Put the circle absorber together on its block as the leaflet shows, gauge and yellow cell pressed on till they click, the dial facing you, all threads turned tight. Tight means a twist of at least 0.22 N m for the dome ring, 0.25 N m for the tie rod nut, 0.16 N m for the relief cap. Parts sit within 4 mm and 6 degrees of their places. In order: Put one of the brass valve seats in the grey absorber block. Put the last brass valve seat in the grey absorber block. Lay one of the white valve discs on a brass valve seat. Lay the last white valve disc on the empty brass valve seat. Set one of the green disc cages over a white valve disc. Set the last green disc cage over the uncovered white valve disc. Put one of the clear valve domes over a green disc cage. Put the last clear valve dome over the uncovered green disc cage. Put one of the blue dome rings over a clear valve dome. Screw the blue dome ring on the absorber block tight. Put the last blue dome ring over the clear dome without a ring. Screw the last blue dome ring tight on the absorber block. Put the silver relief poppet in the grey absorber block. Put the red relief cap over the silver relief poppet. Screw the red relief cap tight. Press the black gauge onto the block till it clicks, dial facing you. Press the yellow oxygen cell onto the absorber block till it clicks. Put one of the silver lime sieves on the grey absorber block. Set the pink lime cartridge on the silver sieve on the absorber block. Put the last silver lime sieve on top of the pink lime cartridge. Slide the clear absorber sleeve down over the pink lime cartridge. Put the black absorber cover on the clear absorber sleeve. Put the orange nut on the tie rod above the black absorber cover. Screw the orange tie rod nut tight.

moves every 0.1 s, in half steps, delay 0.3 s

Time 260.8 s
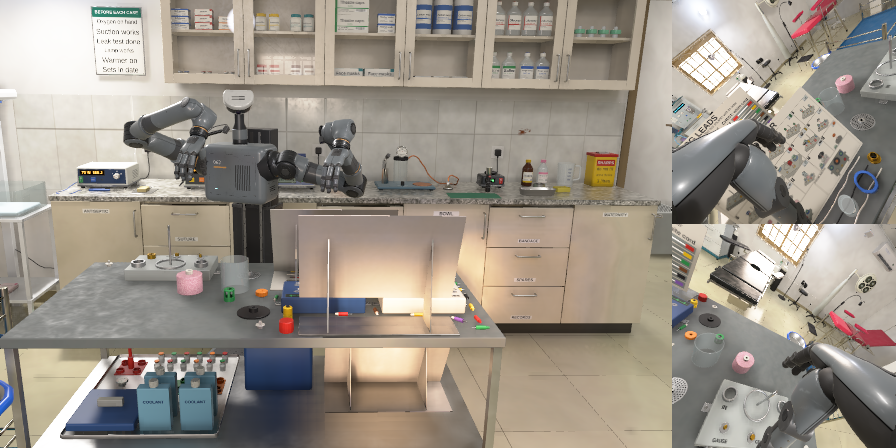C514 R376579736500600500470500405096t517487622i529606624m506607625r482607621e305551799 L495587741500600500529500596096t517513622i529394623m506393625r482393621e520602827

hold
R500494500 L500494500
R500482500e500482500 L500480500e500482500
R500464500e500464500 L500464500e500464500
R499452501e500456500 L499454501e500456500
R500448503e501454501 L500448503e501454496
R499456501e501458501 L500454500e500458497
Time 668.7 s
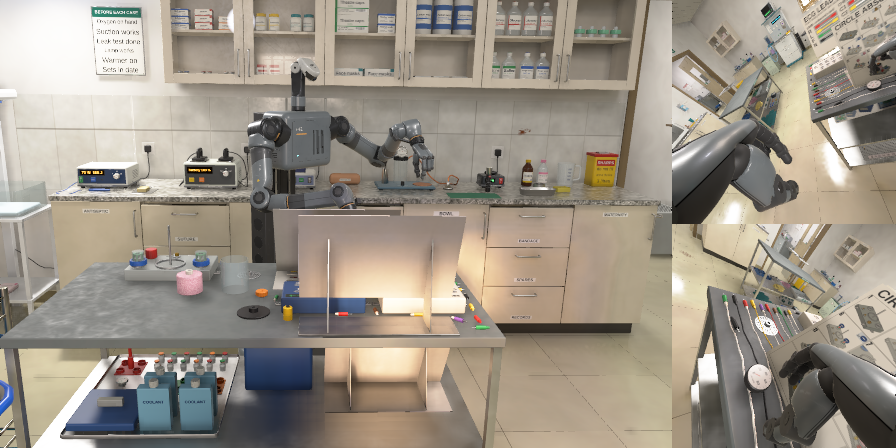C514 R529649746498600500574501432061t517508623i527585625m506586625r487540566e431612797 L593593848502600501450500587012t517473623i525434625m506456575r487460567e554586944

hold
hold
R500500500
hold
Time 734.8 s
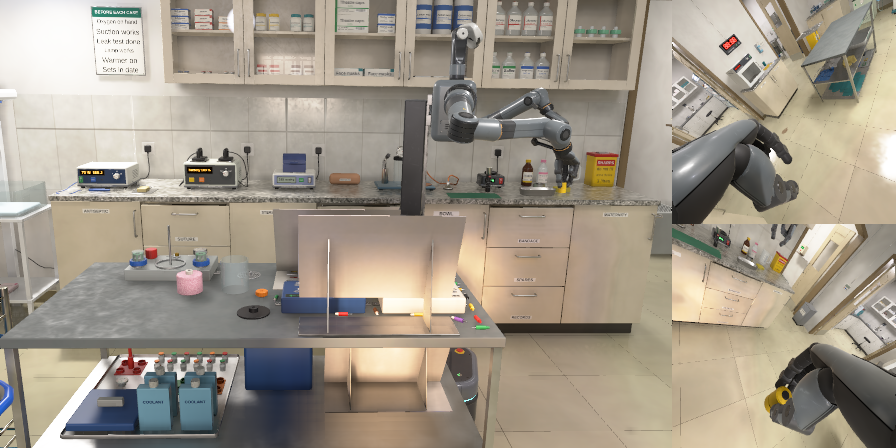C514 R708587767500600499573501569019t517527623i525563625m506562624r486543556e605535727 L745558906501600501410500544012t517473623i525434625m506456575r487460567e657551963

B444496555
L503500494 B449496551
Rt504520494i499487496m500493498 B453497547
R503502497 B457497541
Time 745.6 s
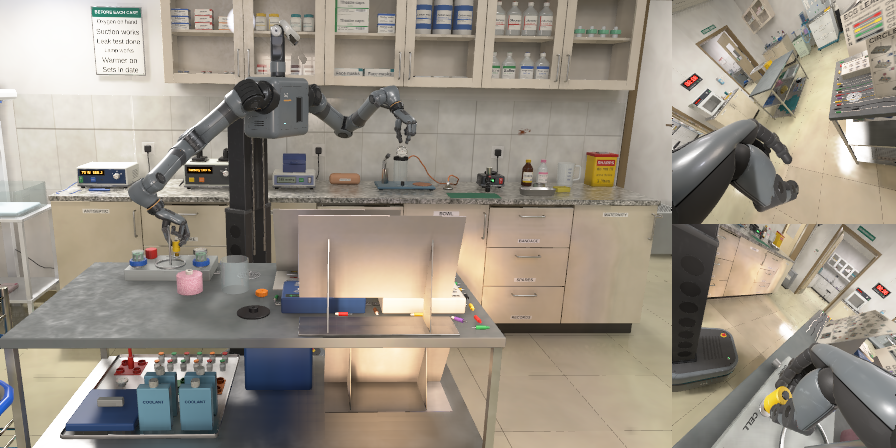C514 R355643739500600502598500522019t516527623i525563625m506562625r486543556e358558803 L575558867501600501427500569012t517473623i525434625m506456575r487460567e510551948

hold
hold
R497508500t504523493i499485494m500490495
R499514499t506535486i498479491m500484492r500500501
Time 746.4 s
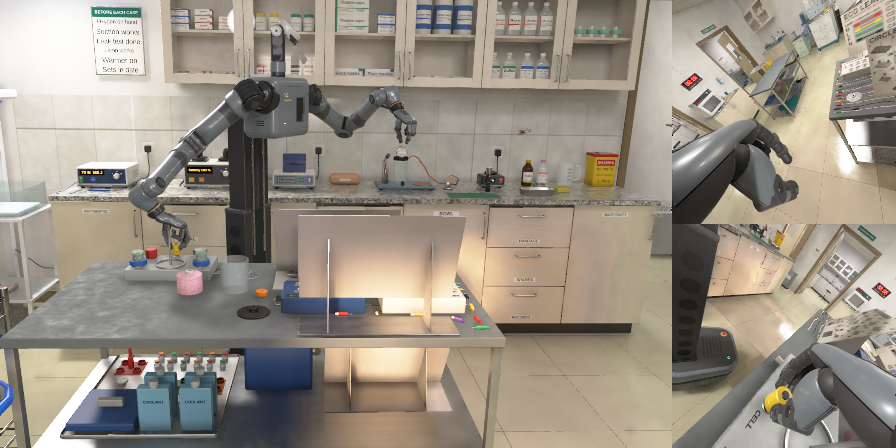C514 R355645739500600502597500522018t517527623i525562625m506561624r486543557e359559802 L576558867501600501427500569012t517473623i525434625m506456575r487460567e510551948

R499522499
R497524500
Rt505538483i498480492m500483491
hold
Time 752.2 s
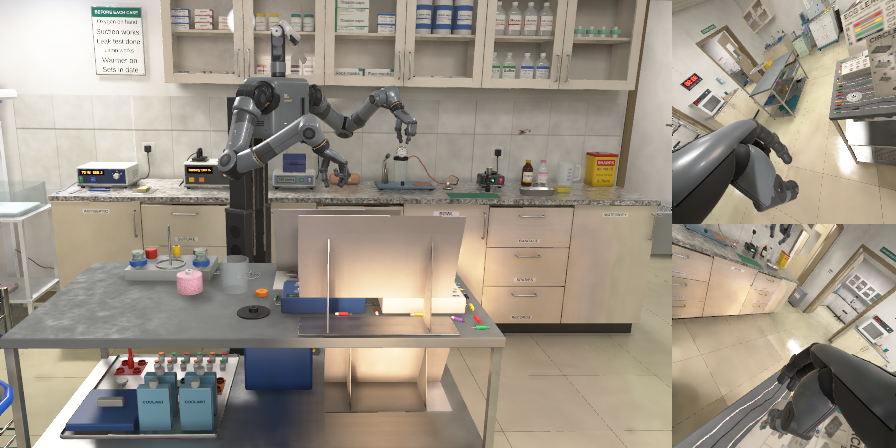C514 R498587746499600499591501542036t517521623i526573625m506573624r487540566e404575766 L576558867501600501427500569012t517473623i525434625m506456575r487460567e510551948

hold
hold
R501502501500498500500
hold
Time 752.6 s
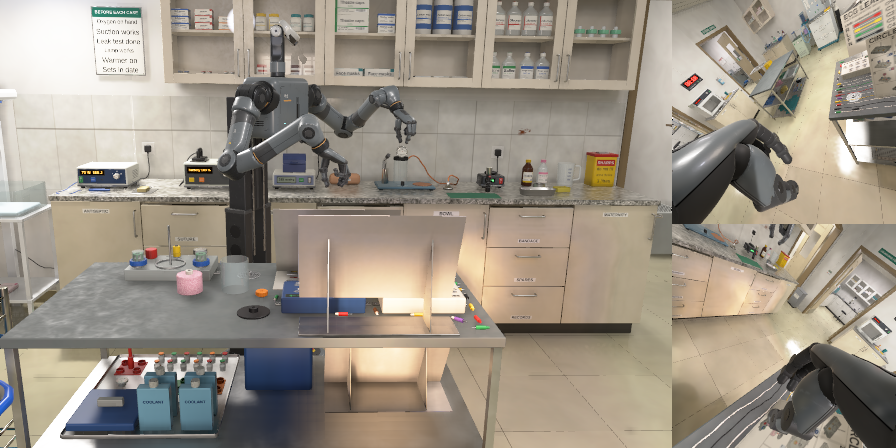C514 R497587746499600499591501542036t517521623i526573625m506573624r487540566e404575767 L575558867501600501427500569012t517473623i525434625m506456575r487460567e510551948

hold
hold
R500502500 L500502500
R500510500e501510501 L500510500e500510500
R500520500e501522501 L500520500e500522500
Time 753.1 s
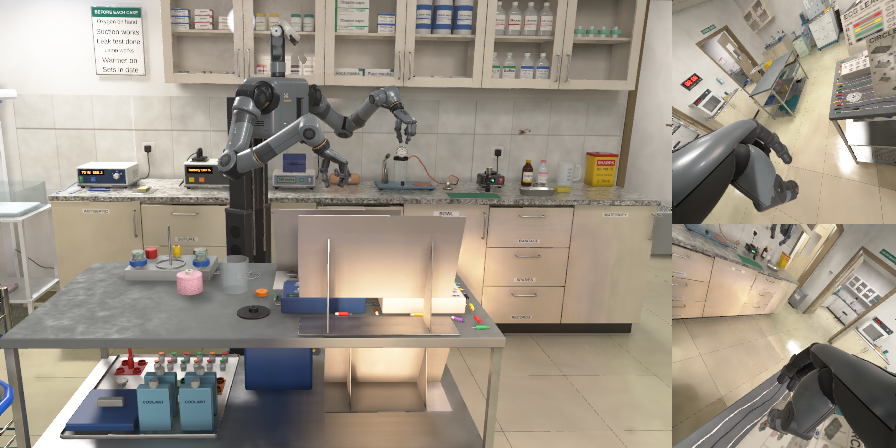C514 R498587747499600500590501543036t517521623i526573625m506573624r487540566e404575767 L575558867501600501427500569012t517473623i525434625m506456575r487460567e510551948

R500530500e501532499 L500530500e500532500
R500538500e500538500 L500538500e500538500
R500546500e499542501 L500548500e497542500
R500552500e497542503 L500552500e496544501
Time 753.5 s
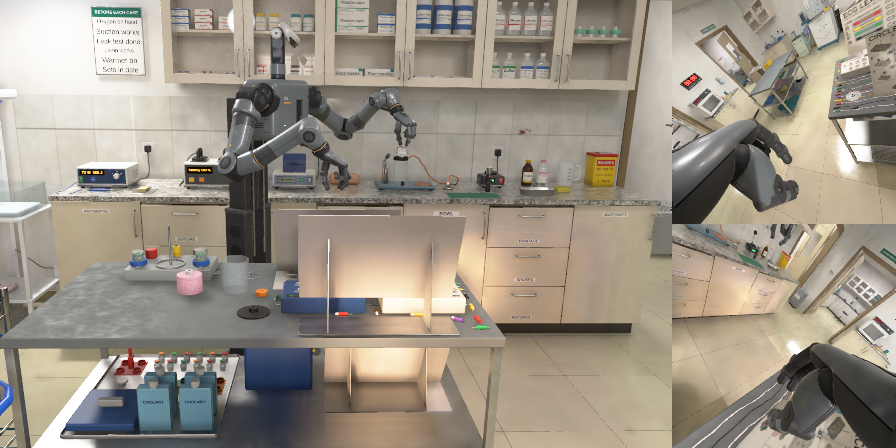C514 R498592747499600499590501543036t517521623i526573625m506573624r487540566e404579767 L575562867501600501427500569012t517473623i525434625m506456575r487460567e510555948

R500546500e499542501 L500544500e499542501
R500540500e500542500 L500538500e500540500
R500538500e501540499 L500538500e500540500
R500540500e500540500 L500540500e500540500
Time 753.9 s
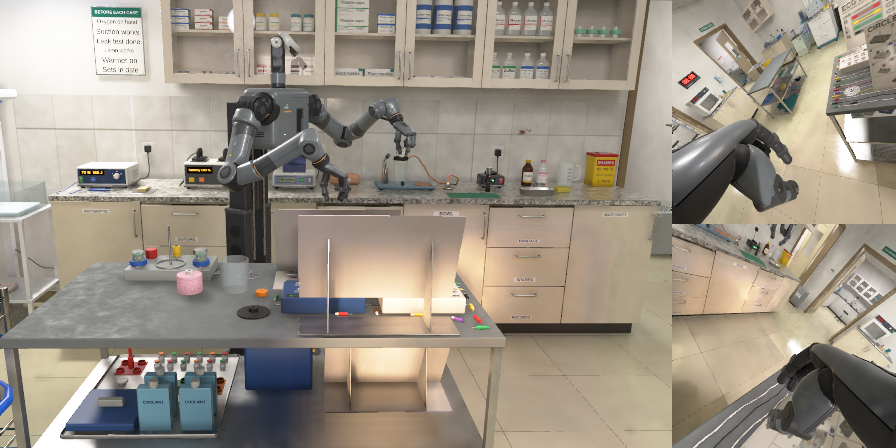C514 R498602746499600500590501543036t517521623i526573625m506573624r487540566e403589767 L575573867501600501427500569012t517473623i525434625m506456575r487460567e509565948

R500542500e500542500 L500542500e500542500
R500542500e500542500 L500542500e500542500
R500538500e501542499 L500540500e500542500
R500538500e501540499 L500540500e500542500
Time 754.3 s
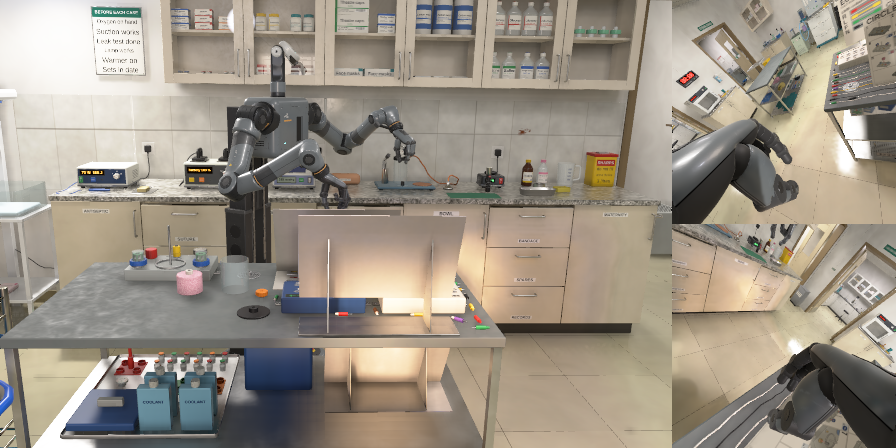C514 R498612746499600500590501543036t517521623i526573625m506573624r487540566e403598767 L576582867501600501427500569012t517473623i525434625m506456575r487460567e509574948

R500540500e500540500 L500540500e500540500
R500542500e500540500 L499540501e500540500
R500540500e500540500 L499540501e500540500
R500538500e500540500 L500538500e500540500
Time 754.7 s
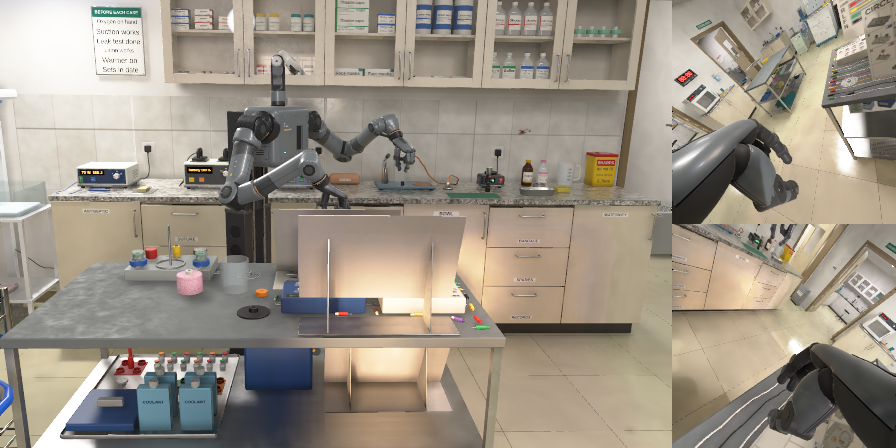C514 R498621746499600499590501543036t517521623i526573625m506573624r487540566e404607767 L576591867501600501427500569012t517473623i525434625m506456575r487460567e509583948

R499538501e500540500 L500540500e500540500
R500540500e500540500 L500540500e500540500
R500540500e500540500 L500540500e500540500
R500538500e500540500 L500538500e500540500
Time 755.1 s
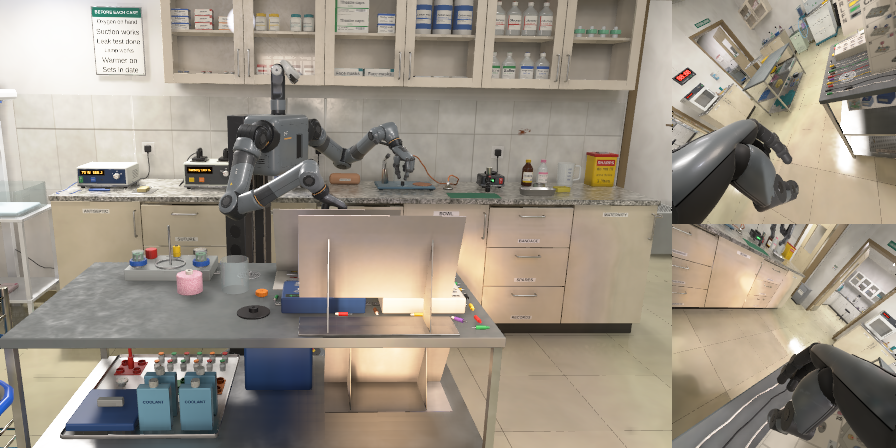C514 R498629747499600499590501543036t517521623i526573625m506573624r487540566e404616767 L575600867501600501427500569012t517473623i525434625m506456575r487460567e509592948

R500534500e501540499 L500534500e503538500
R500526500e504538496 L499526499e507536499
R500514500e503524497 L499514499e504522499
L500504500
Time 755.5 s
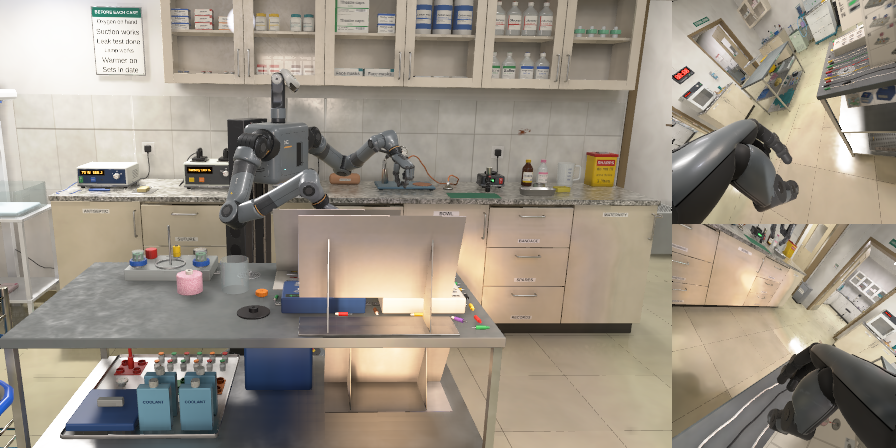C514 R498638746499600499590501543036t517521623i526573625m506573624r487540566e404625767 L576608867501600501427500569012t517473623i525434625m506456575r487460567e509601948

hold
hold
hold
R500502500 L500502500
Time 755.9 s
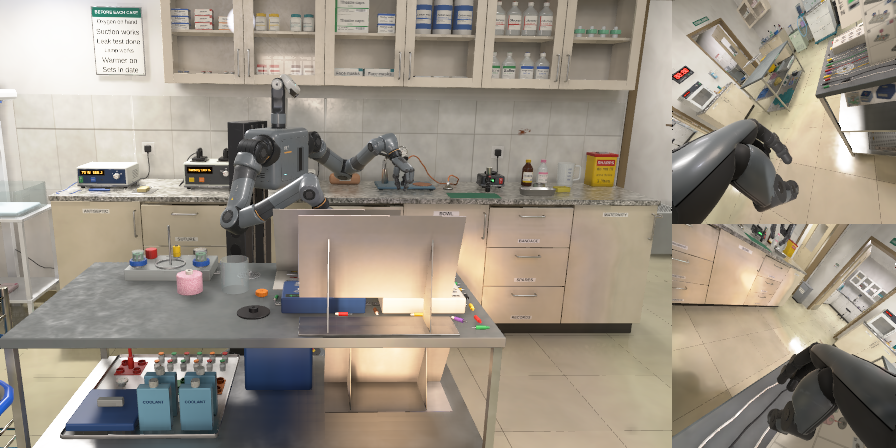C514 R498640746499600499590501543036t517521623i526573625m506573624r487540566e404628767 L576610867501600501427500569012t517473623i525434625m506456575r487460567e510604948

hold
Rt500495501i501506501m500494497
Rt500484502i502518502m500483485
Rt500474500i503525500m500473467
Rt500473498i502524498m500478461
Rt500481497i502515497m500489468
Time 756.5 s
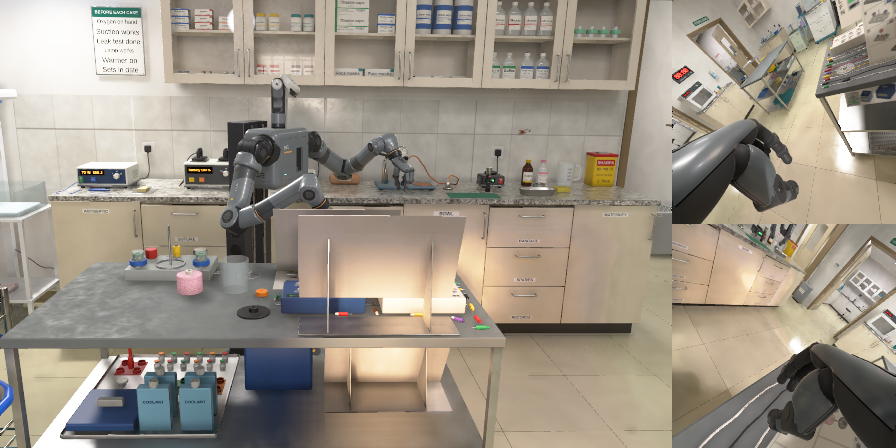C514 R498640746499600499590501543038t517518624i526577625m506569622r487540566e404628767 L575610867501600501427500569012t517473623i525434625m506456575r487460567e510604948

Rm500497486
Rm500499494
Rm500500497
R509500497501506499500i500501500
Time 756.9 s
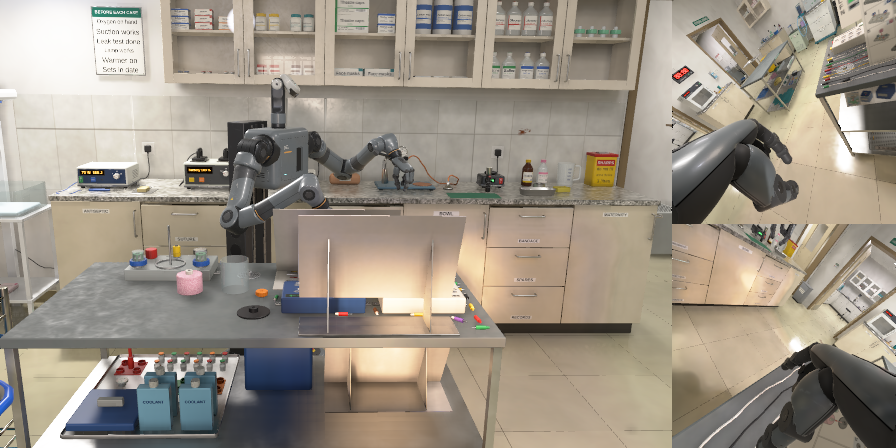C514 R498640746499600499590501543067t517490623i529604624m506544582r487540566e404628767 L575610867501600501427500569012t517473623i525434625m506456575r487460567e510604948

R534500489504520496500t500505502i500497501m500501498
R558494482504532493500t500503501i500499500m500501500
R572482477504538490500t500503501
R578470474504542490500t500505501i500497500
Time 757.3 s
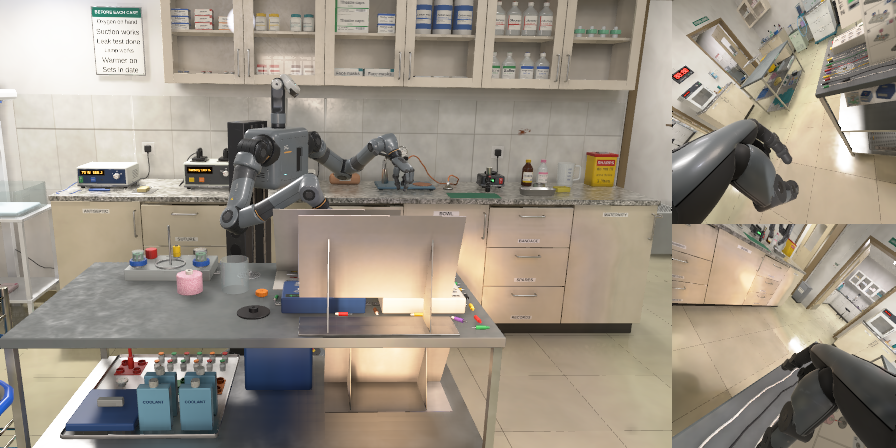C514 R499640746500600500592500539069t517487622i529602625m506543575r487540566e406628767 L575610867501600501427500569012t517473623i525434625m506456575r487460567e510604948

R580462476506542492500t500512503i500495501m500500499r500500499
R581456474507542490500t500501500i501506498m500499500
R580452476507544490500t500503499i501504498r500500501
R580450476509544492500t500500499i500501498r500500501
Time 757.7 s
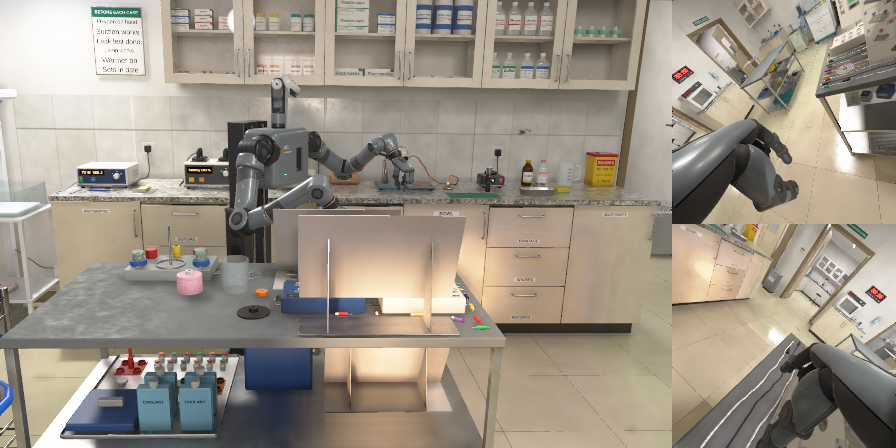C514 R516635741507600504599493510060t517494624i528594627m506544575r487540566e418629766 L575610867501600501427500569012t517473623i525434625m506456575r487460567e510604948

R580452476510542490500t500502499i500497498e579488504
R580454476510542490500t500504500i500496498
R580458476511544492500t500504500i500500499
R581466474513544493500t500505500i500496500
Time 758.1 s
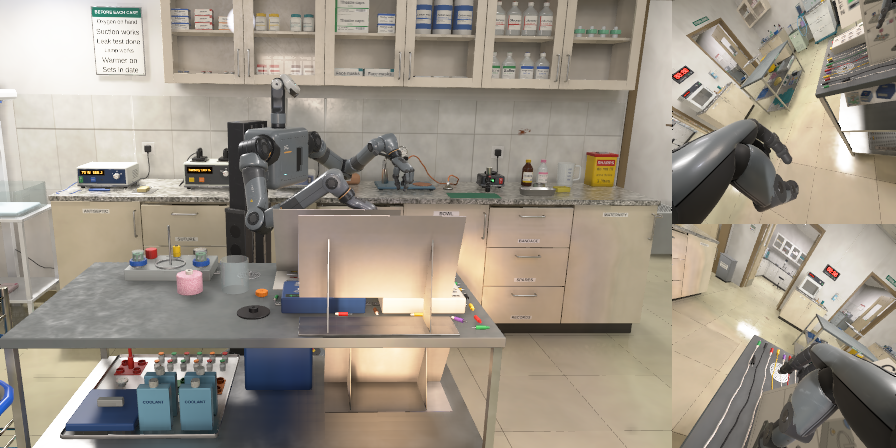C514 R531626736513599507598488482055t517498624i528594627m506543575r487540567e430627765 L575610867501600501427500569012t517473623i525434625m506456575r487460567e510604948

R581480474513542493500t500504500i500495500
R580496476513542493500t500504500i500496500
R572518477514542495500t500504500i500496500
R564540480514542495500t500507500i500496500
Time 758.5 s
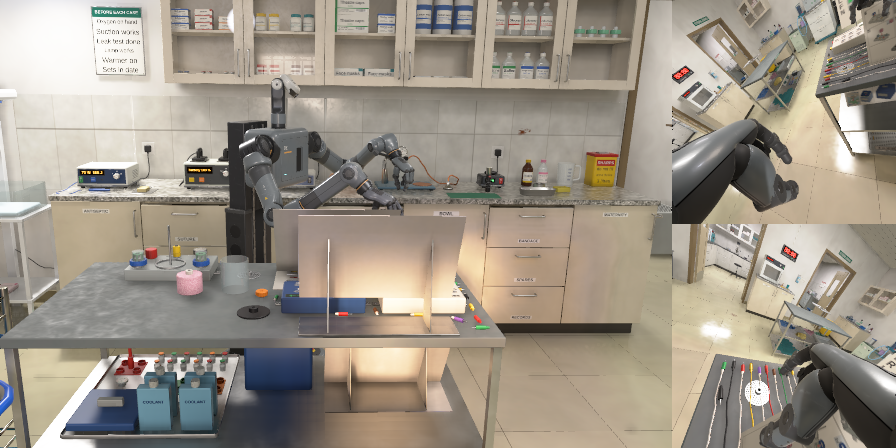C514 R551617730523597511584487447047t517503624i527589625m506543575r487540567e452620767 L575610867501600501427500569012t517473623i525434625m506456575r487460567e510604948

R554564484516540493500t500504500i500496500e528490520
R544582488516540493500t500506500i500496500e514494509
R533592491517540495500t499507500i499495500e508496506
R523598492518538496500t499509500e507498504
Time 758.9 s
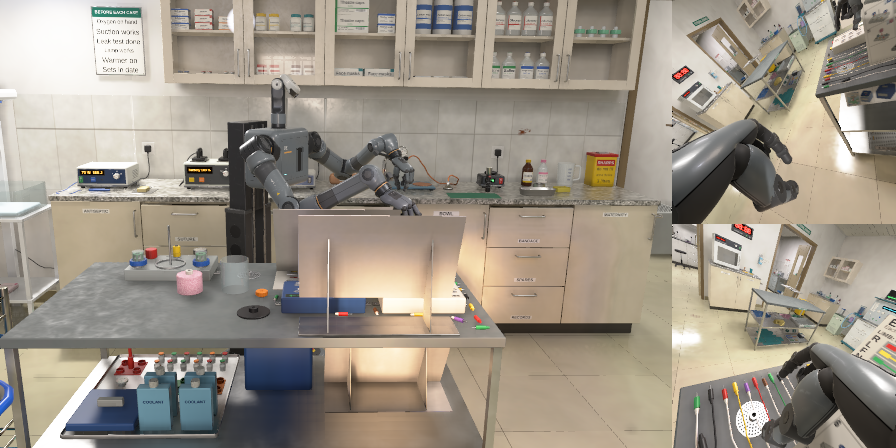C514 R567623725530594514563492422038t517509624i527584625m506543575r487540567e462616771 L575610867501600501427500569012t517473623i525434625m506456575r487460567e510604948

R516598496516534496500i500495500e507498504
R510588496514530497500t500501500i499495500e504496501
R506568497511522497500t500502500i499495500e506496503
R500542497507514499500t501504499i500494499e506498506
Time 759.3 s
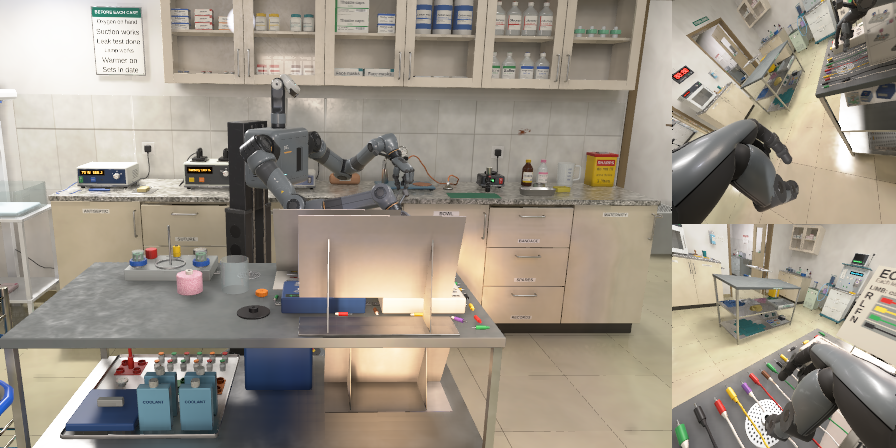C514 R574643723537591517538502407028t517517624i526578625m506543575r487540567e464615771 L575610867501600501427500569012t517473623i525434625m506456575r487460567e510604948

R500520500504508499500t501500500i500499500
Rt500504499i499495499
Rt501513498i499486497m500500498r500500498
Rt499500500i500501500m500501500r500501500
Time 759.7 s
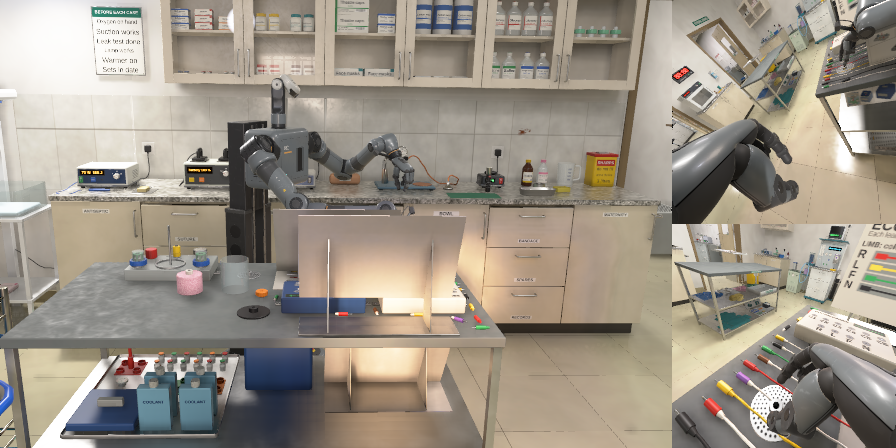C514 R575656723541590518524508403021t517520623i526572625m506543575r487540567e465614772 L575610867501600501427500569012t517473623i525434625m506456575r487460567e510604948

Rt500497501r500500501
Rm500500501r500500501
R499498499
hold
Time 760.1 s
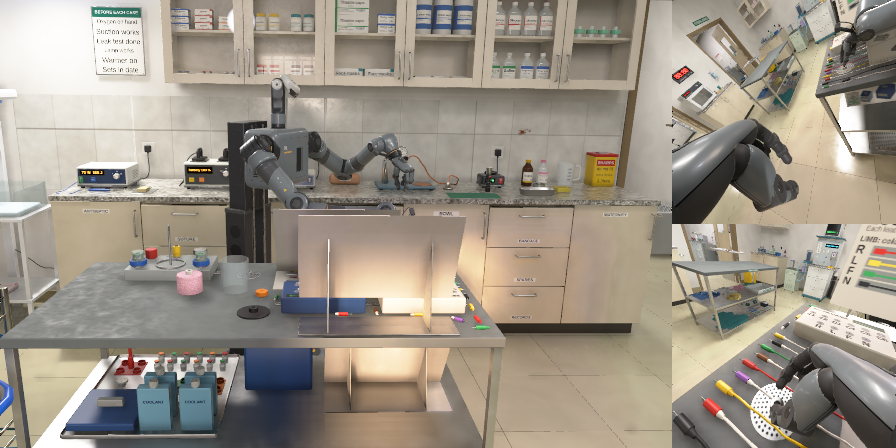C514 R575656723541589518523509403014t517525623i525567624m506544574r487541566e465614772 L575610867501600501427500569012t517473623i525434625m506456575r487460567e510604948

hold
R497514500
R497528500
R500532500497500500500
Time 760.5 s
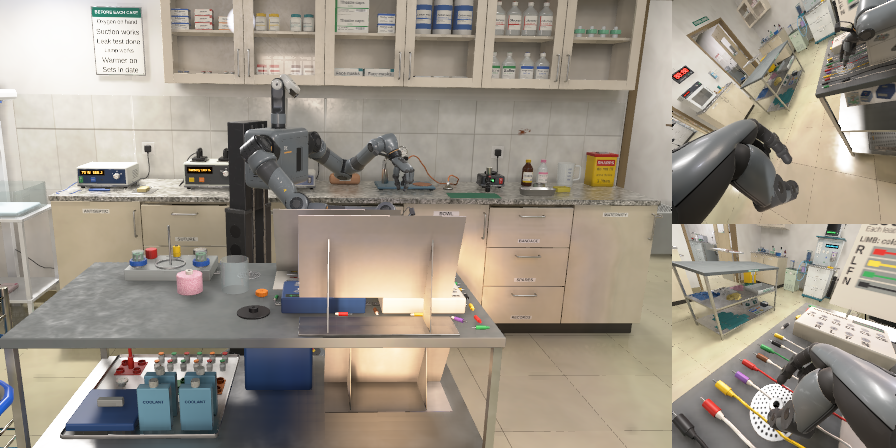C514 R575656723541589518523508403021t517521624i526572625m506544575r487540567e465614772 L575610867501600501427500569012t517473623i525434625m506456575r487460567e510604948

R500528500e499498496
R499516501500500500500
hold
hold
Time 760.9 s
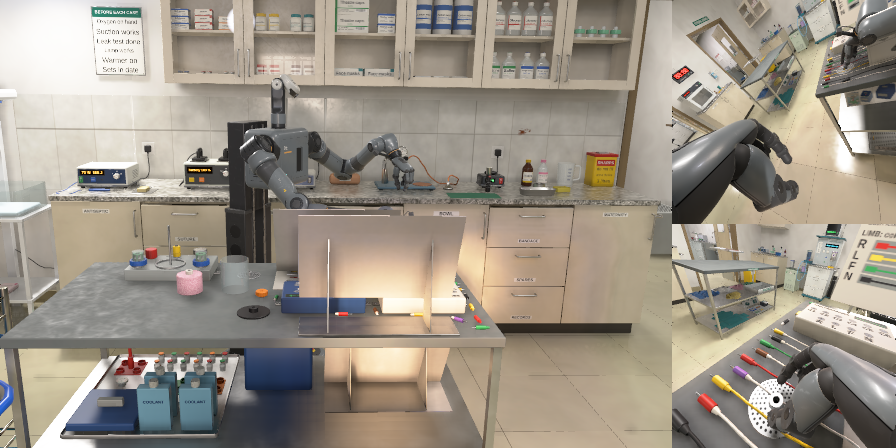C514 R575661723541590517523507403021t517521624i526572625m506544575r487540567e465614772 L575610867501600501427500569012t517473623i525434625m506456575r487460567e510604948

Rt499504500i500498500
Rt499506500i499496500
hold
Rt500506499i500496500
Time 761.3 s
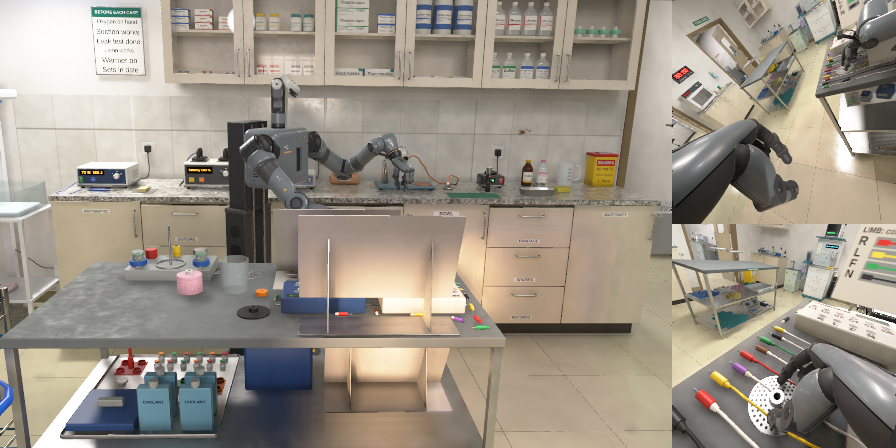C514 R574662723541590517523508403021t517521624i526572625m506544575r487540567e465614772 L575610867501600501427500569012t517473623i525434625m506456575r487460567e510604948

Rt500506499i500496500
Ri500496500
Rt499504500i499496500
Ri499496500
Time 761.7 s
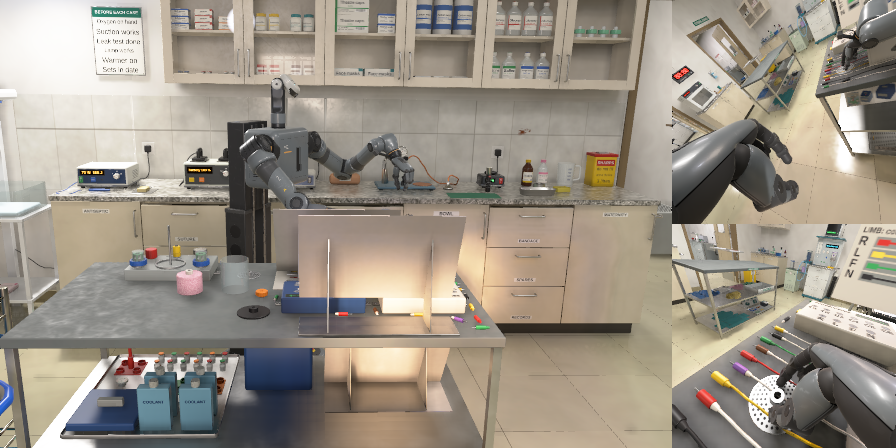C514 R574662723541590517523508403013t518526624i525567625m506544575r487540567e465614772 L575610867501600501427500569012t517473623i525434625m506456575r487460567e510604948

Rt499504500i500496500
Rt499505500i500501500
Rt499501500i500499500
Rt500505498i500494498m500500499r500500499
Rt500509497i499489497m500500497r500500497
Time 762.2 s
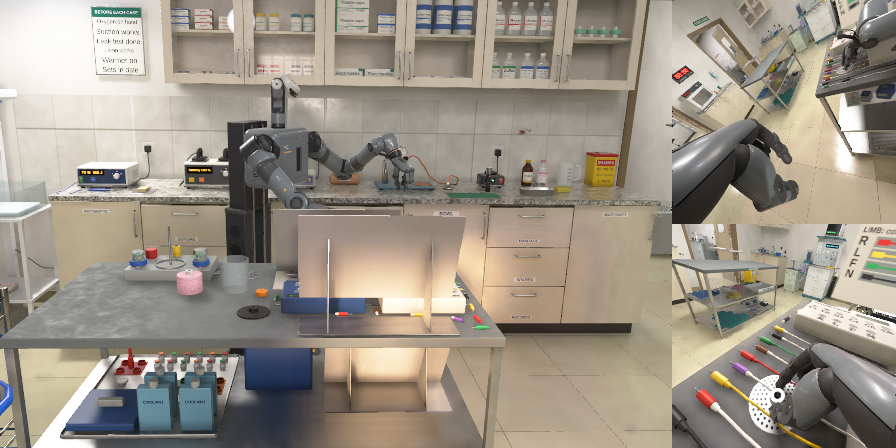C514 R574662723541589517523508403008t517529624i525563625m506544575r487540567e465614772 L575610867501600501427500569012t517473623i525434625m506456575r487460567e510604948

Rt501512497i499487496
Rt500512497m500500497r500500497
Rm500500497r500500497
Rm500500497r500500497
Rm500500497r500500497
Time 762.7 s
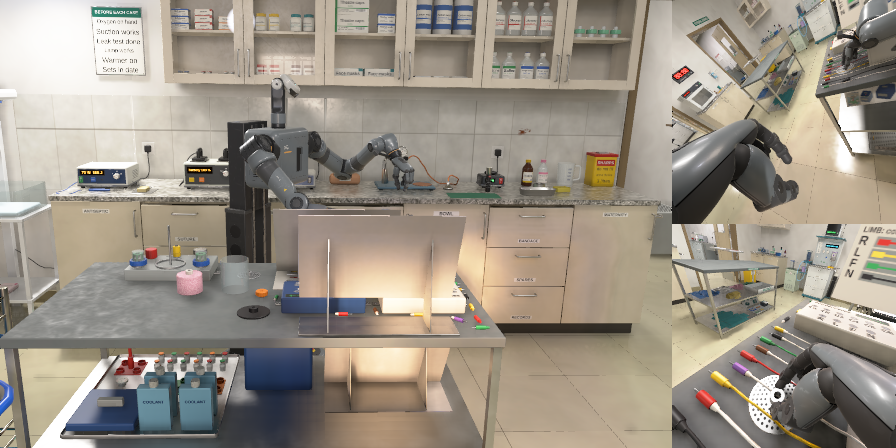C514 R574662723541589517523508403006t518530624i525562625m506544572r487540564e465614772 L575610867501600501427500569012t517473623i525434625m506456575r487460567e510604948

hold
R500502500m500500497r500501497
R501488507499498501500
R503470517499492501500m500500497r500501498
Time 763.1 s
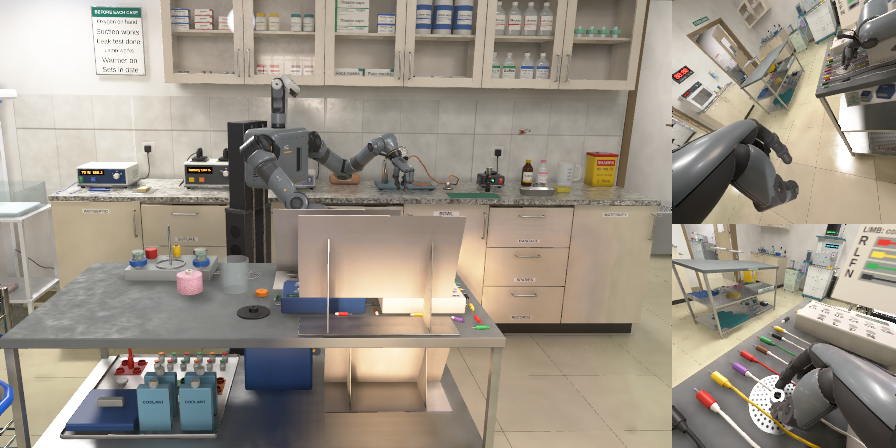C514 R574662723541589517523508403006t517530624i525562625m506544568r487540560e465614772 L575610867501600501427500569012t517473623i525434625m506456575r487460567e510604948

R502450540497482503500t503509498i499491497m500500497r500501498
R496438562496474504500t504505499i500494498m500501498
R485434576496468504500i500495498m500501500r500501500
R471436579497464506500t503506498i499493498
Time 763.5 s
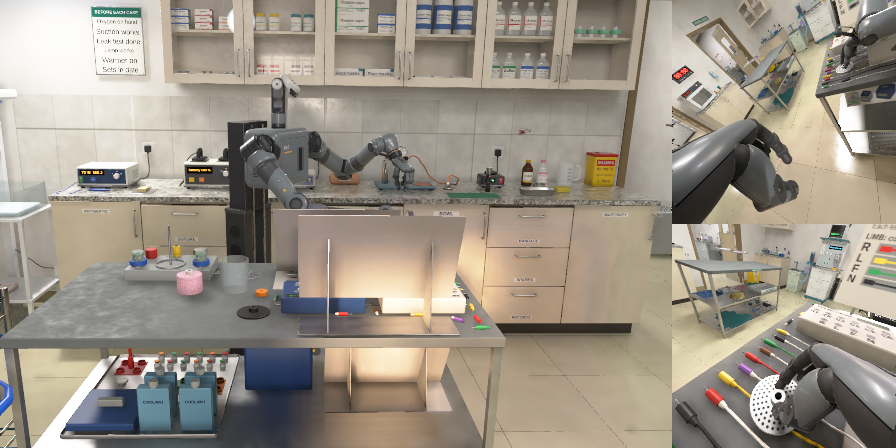C514 R575656727539590519530507405006t515531623i525561625m506544565r487542557e463615772 L576610867501600501427500569012t517473623i525434625m506456575r487460567e510604948

R454444573497464506500t502508498i499492498
R438450566499462504500t502509497i499491497m500500499e446528488
R423458556500460503500t502510497i499490496r500500499e438526482
R412464544501460504500t502511497i499489496
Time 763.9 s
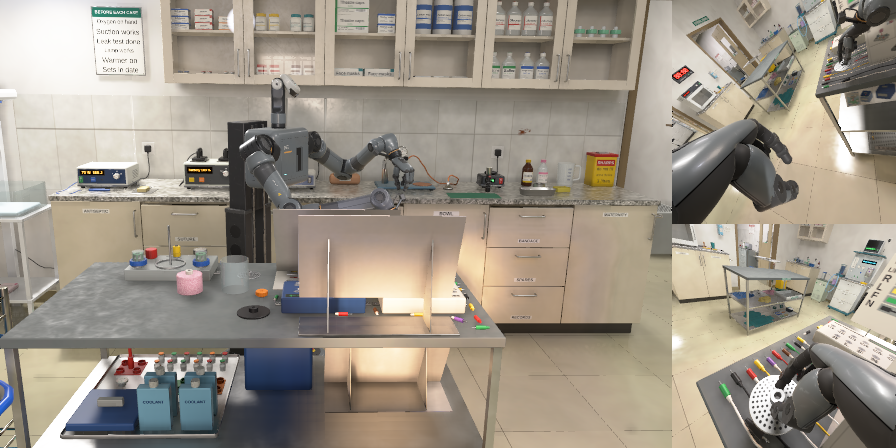C514 R568643744530592524552505415007t517530623i525562625m506545565r486543557e455621773 L576610867501600501427500569012t517473623i525434625m506456575r487460567e510604948

R403470530503462503500
R399476517503462503500t503511497
R397480503503462503500
R395480490504462501500
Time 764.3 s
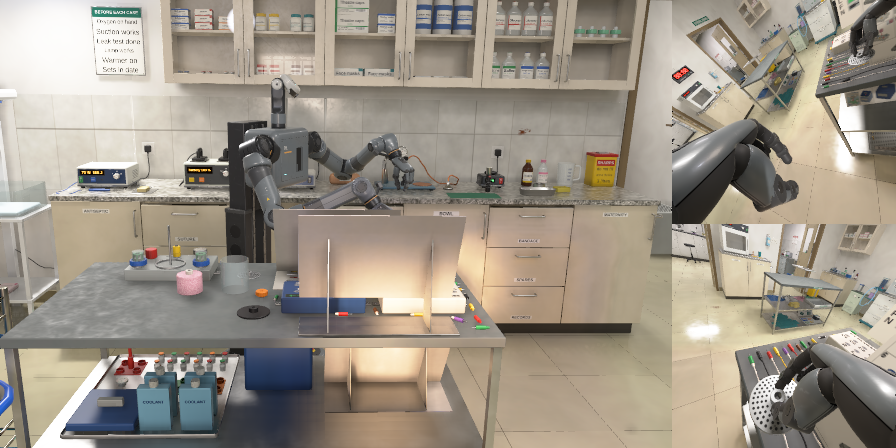C514 R549635754520593531574506433006t516531623i525561624m506545564r486543556e440627769 L575610867501600501427500569012t517473623i525434625m506456575r487460567e510604948

R396480479506462500500
R399478470507464502500
R404478459507466502500
R410476454507466499500
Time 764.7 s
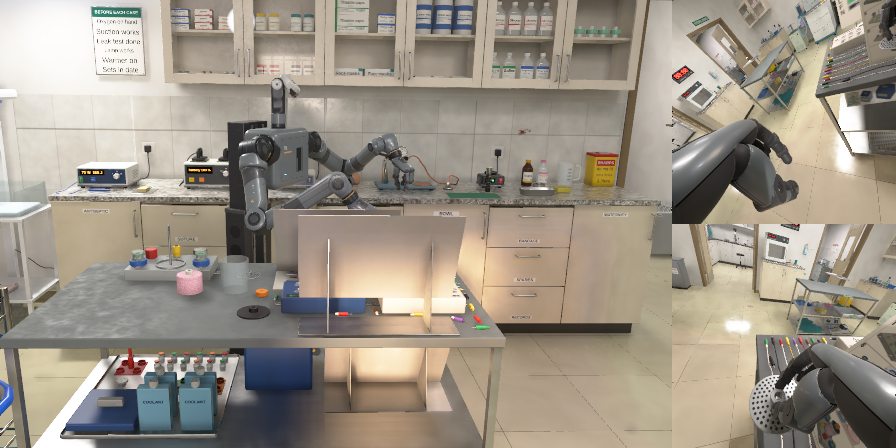C514 R526631753510592538590508457006t516531623i525561624m506545564r486543556e423628766 L575610867501600501427500569012t517473623i525434625m506456575r487460567e510604948

R427478457507472499500
R448482464506480500500
R473490478503488500500
Rt504509498i499491497
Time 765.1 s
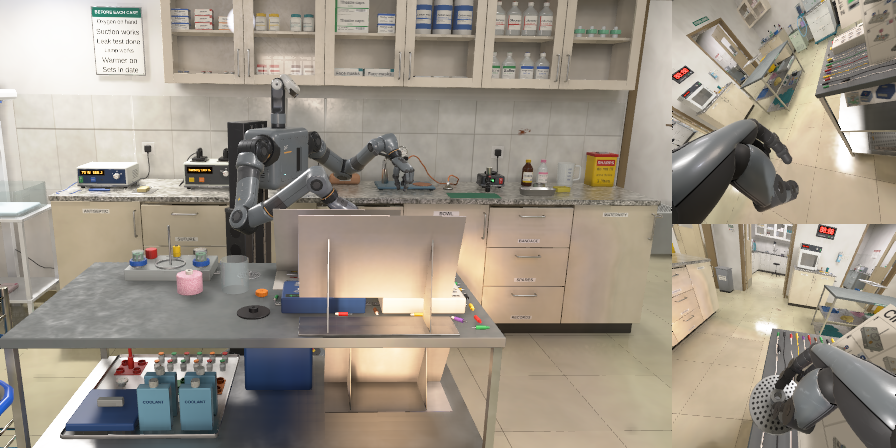C514 R507626745502590543598508479006t516531623i525561624m506545564r486543556e413626762 L575610867501600501427500569012t517473623i525434625m506456575r487460567e510604948

R500500500501500501500t504506499i500494498
R500500500t503505500i499495499m500500501r500500501
R494498497t502505499m500500502r500499502
R468496492499506501500
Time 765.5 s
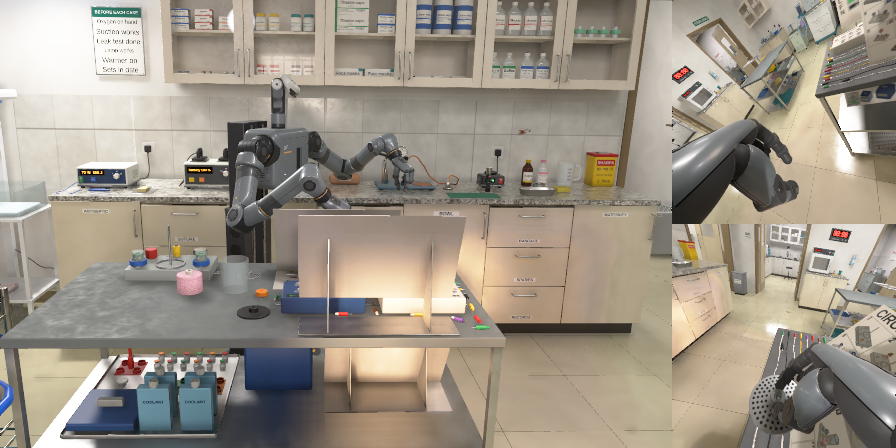C514 R503625742499589545598509485007t517530623i525562624m506545564r486543556e412625760 L575610867501600501427500569012t517473623i525434625m506456575r487460567e510604948

R436494489496514501500m500500502
R414490486496518501500
R400488483496520501500t501506499r500500501
R396486482496522501500t501507498i499493497
